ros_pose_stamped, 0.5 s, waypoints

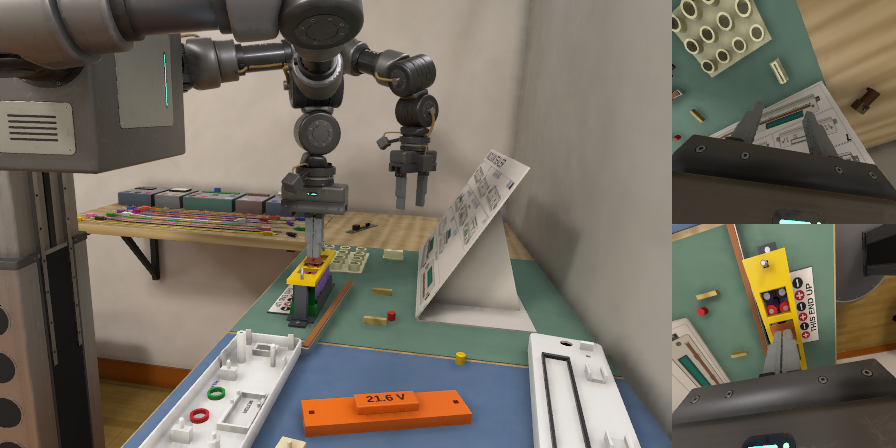R 429 -17 98, 0 0 -100, -99 14 0, 0. L 629 260 142, 0 0 -100, 76 66 0, 55. Camera 498 -830 337, -4 97 -23, 100 5 3
right_pose: {position: {x: 0.4285, y: -0.0167, z: 0.0975}, orientation: {x: -0.656, y: 0.755, z: 0.002, w: 0.001}}
right_gripper: {position: 0.0004}
left_pose: {position: {x: 0.6287, y: 0.2603, z: 0.1419}, orientation: {x: -0.415, y: -0.910, z: -0.002, w: 0.001}}
left_gripper: {position: 0.0552}

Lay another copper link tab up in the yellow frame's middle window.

right_pose: {position: {x: 0.4297, y: -0.0176, z: 0.0852}, orientation: {x: -0.656, y: 0.755, z: 0.002, w: 0.001}}
left_pose: {position: {x: 0.6287, y: 0.2601, z: 0.1419}, orientation: {x: -0.415, y: -0.910, z: -0.002, w: 0.001}}
